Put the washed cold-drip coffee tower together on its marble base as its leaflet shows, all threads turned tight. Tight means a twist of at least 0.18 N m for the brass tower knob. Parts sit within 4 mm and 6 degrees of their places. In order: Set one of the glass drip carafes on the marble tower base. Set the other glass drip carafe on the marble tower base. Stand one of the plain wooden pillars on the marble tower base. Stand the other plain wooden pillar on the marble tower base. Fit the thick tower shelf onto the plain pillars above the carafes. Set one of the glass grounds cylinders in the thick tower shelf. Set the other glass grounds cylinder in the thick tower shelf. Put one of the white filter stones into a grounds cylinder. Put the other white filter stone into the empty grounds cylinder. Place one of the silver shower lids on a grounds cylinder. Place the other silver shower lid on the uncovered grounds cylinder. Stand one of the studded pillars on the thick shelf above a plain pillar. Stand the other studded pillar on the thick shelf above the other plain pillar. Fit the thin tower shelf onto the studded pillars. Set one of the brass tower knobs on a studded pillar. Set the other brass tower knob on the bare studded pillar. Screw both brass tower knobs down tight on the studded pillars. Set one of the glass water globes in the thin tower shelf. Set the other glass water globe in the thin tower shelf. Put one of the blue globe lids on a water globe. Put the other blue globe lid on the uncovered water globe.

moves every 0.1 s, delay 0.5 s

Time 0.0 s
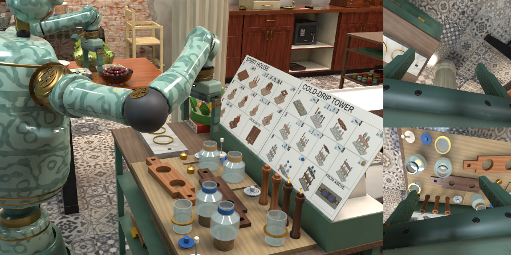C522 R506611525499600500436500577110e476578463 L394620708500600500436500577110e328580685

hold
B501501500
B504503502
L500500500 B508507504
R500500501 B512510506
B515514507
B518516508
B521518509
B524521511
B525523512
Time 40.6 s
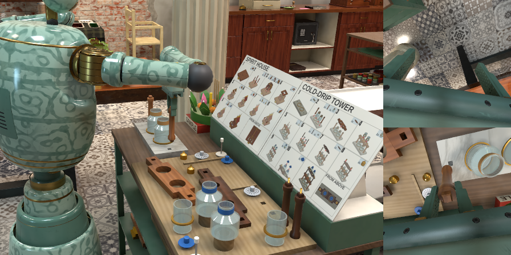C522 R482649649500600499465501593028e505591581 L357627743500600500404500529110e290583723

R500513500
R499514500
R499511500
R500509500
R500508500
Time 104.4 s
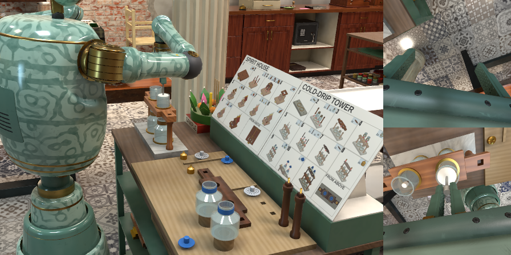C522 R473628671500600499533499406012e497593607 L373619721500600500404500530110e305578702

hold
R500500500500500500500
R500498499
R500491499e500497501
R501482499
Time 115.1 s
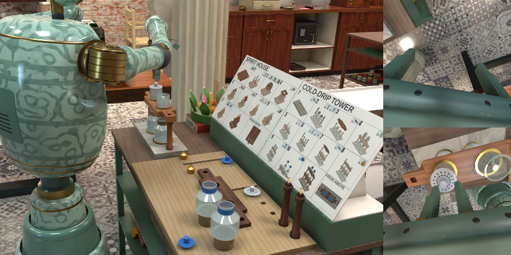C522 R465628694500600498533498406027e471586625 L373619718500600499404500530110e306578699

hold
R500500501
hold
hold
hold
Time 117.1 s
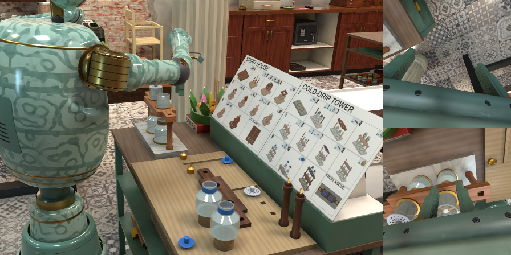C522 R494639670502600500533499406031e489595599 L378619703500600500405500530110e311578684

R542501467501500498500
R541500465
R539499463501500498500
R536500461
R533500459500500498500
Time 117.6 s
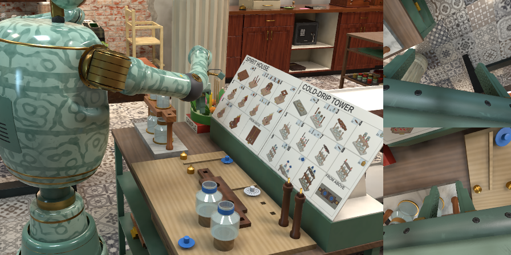C522 R514650658505600501533499406031e498602589 L378619703500600500405500530110e311578684

R531500457500500498500
R528499455501500498500
R525500453501500498500
R522500452
R520500451500500499500
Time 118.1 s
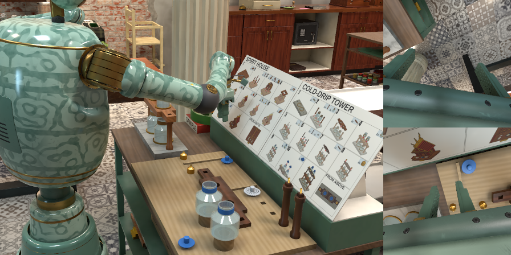C522 R536650635508600502533500406031e511606565 L378619703500600500405500530110e311578684

R518500450500500498500
R515502449500500498500
R512511452501500499500
R510521454501500499500
R507529458
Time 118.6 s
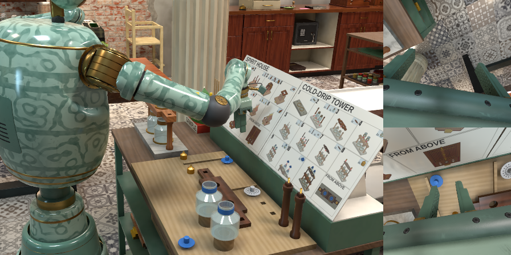C522 R548650609512599504534500406031e517606540 L378619703500600500405500530110e311578684

R505533461500500499500
R503531465
R501527468
R499524474500500499500
R498520480
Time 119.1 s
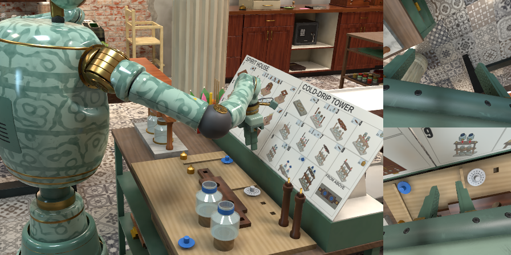C522 R553656585515599505534500406031e515605519 L378619703500600500405500530110e311578684

R498517487
R499512492
R500507497
R500502499
R499500500501500500500
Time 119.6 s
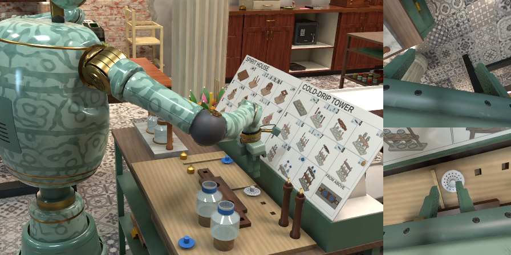C522 R553673567516599505534499406031e509603503 L378619703500600500405500530110e311578684

hold
R500499500
hold
hold
hold
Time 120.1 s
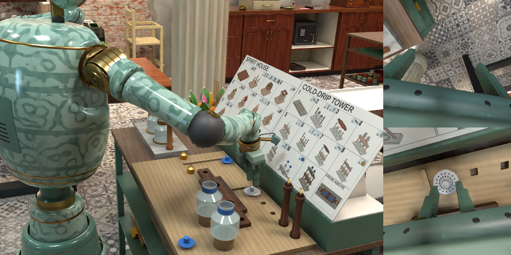C522 R553676565516599505534499406031e509603502 L378619703500600500405500530110e311578684

R500499501
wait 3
R500505500
R500511501
R500514501
R500515500
R500513500
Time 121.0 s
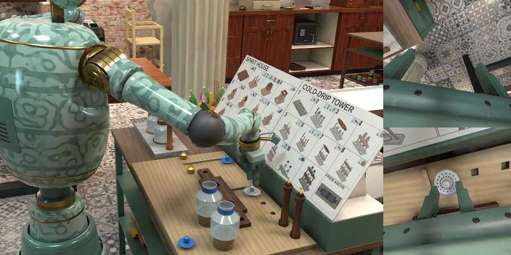C522 R553676565516598506534500406031e509603502 L378619703500600500405500530110e311578684

R500508500
R499504500
hold
hold
R500499500500501500475
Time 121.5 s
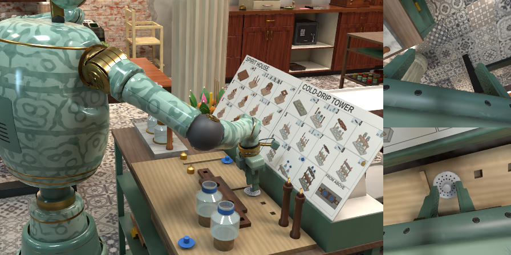C522 R553683566516599506534500406031e508607504 L378619703500600500405500530110e311578684

hold
R500500500500500500500
hold
R500498500
R499490501
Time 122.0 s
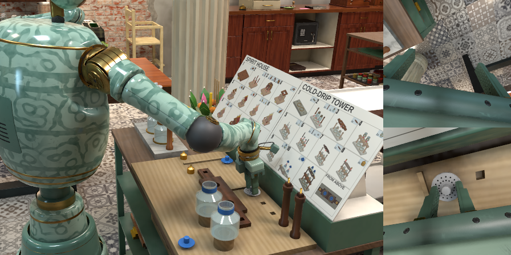C522 R553684566516598506534500406030e508608504 L378619703500600500405500530110e311578684

R497482504
R490478512
R482476520
R475477529
R471478534
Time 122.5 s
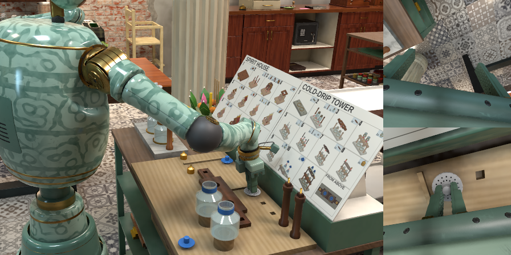C522 R553682566517598506534500406014e508607504 L378619703500600500405500530110e311578684

R470478537
R469478537
R469478537
R469478537
R469479537
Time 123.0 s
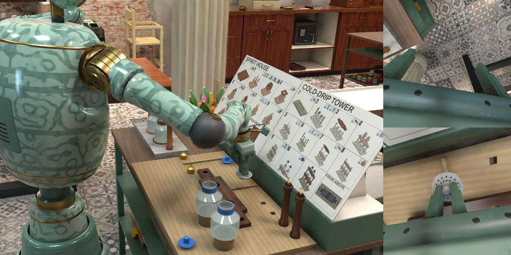C522 R545672577517598506533500406014e510606506 L378619703500600500405500530110e311578684

R469479537499500500500
R469478537
R469478537
R469478537
R469478536
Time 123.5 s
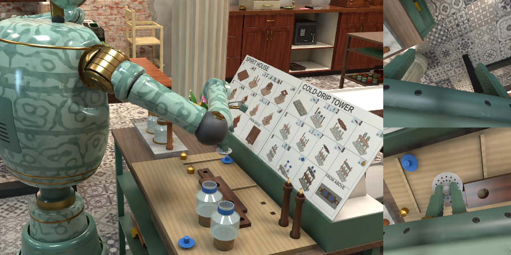C522 R529660598517598506533500406014e513610521 L378619703500600500405500530110e311578684

R468478537500500501500e495489546
R468478537e492488546
R469479536e490485544
R469478536e487482544
R469478536
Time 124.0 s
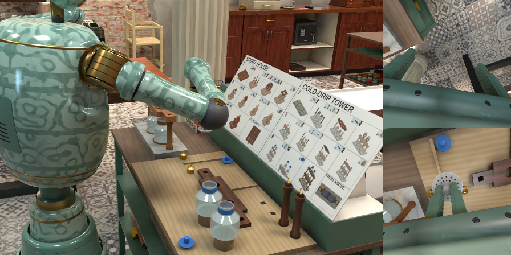C522 R511647622517598505533499406014e515607550 L378619703500600500405500530110e311578684

R469478537
R469479537
R469480536
R470483534500500500500e470487535
R473488532
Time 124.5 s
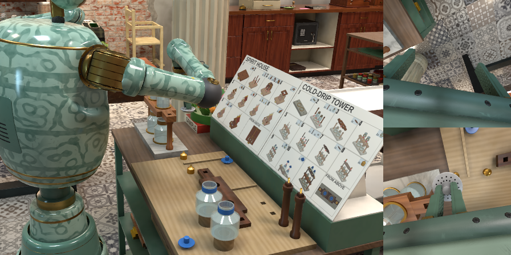C522 R495635643516599504533499406014e510598575 L378619703500600500405500530110e311578684

R477493527
R482497522
R488502515
R492506509
R496505505
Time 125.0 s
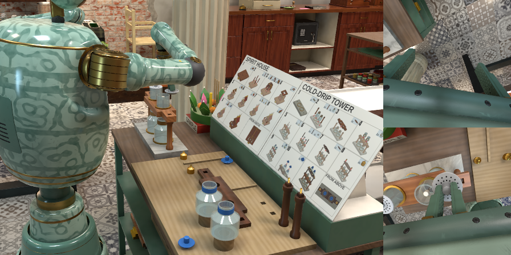C522 R480626663516599503533498406014e495589596 L378619703500600500405500530110e311578684

hold
hold
hold
hold
R499506500
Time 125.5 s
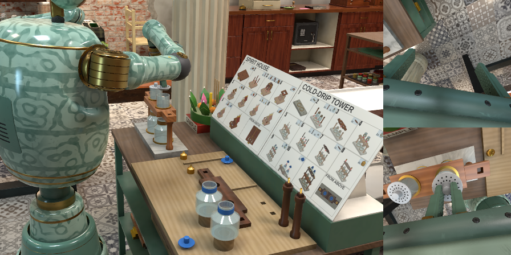C522 R474627671516599504533498406014e488589602 L378619703500600500405500530110e311578684

R498512500
R498512500
R500510500
R500508499
R500506499
R500505500
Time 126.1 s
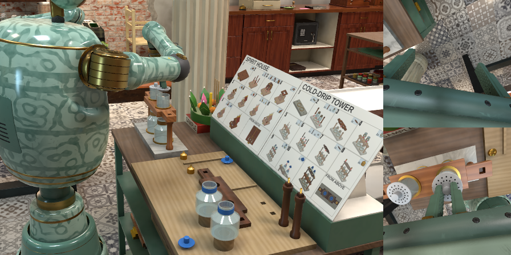C522 R474630671516599504533499406014e487591602 L378619703500600500405500530110e311578684

R500505500
hold
R500501499
hold
hold
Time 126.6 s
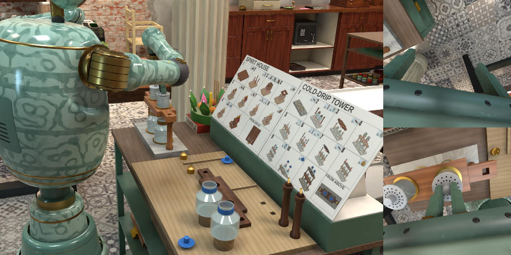C522 R474634671516599504533499406014e486594602 L378619703500600500405500530110e311578684

R500501499500500500513
hold
hold
hold
R500496499
R501487497
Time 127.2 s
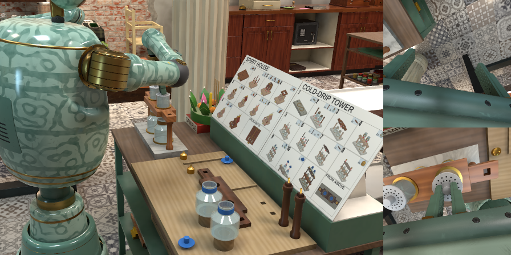C522 R474635671516599505533499406019e486594601 L378619703500600500405500530110e311578684

R506480490500503501500
R514479480500506501500
R522486470501509501500
R528495462501512502500e537499468
R530501457501513503519
R531504456501513502500
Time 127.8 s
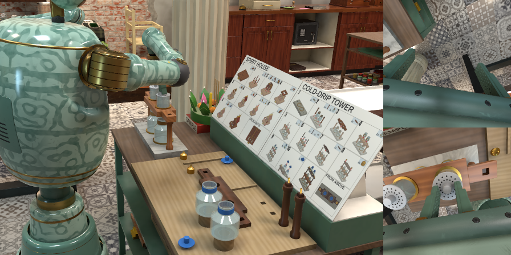C522 R474633671516599505533499406027e487593601 L378619703500600500405500530110e311578684

R532506455500514502500
R532506455500514503500
R531505455500514503500e524504453
R532505455500514502500e521505451
R532505455500514502500
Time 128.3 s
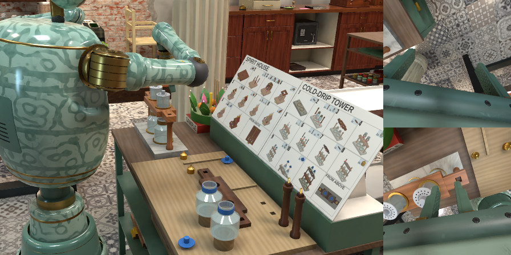C522 R486627652514599505514503401046e507590582 L378619703500600500405500530110e311578684

R531505456500514502500
R531505456501514502500
R531506456501513502500
R532505455500513502500
R532505456500514502500
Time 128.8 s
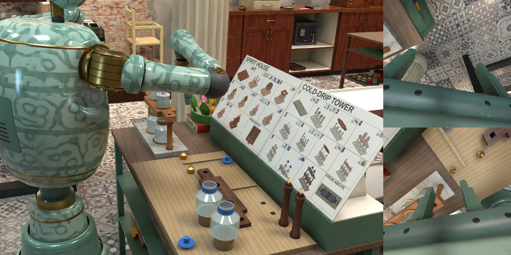C522 R502630627511599503488505401046e519591556 L378619703500600500405500530110e311578684

R530505457500514502500
R531505456500513502500
R531505457500513501500
R531505457500514501500
R531505457500514502500
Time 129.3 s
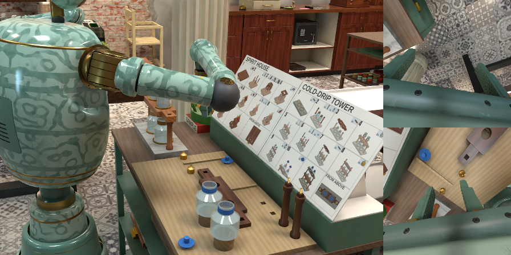C522 R517633605509600503465506406046e521591533 L378619703500600500405500530110e311578684

R530504457500513502500
R530505457500513501500
R531505457500513501500
R531505457500513502500
R532505457500514502500
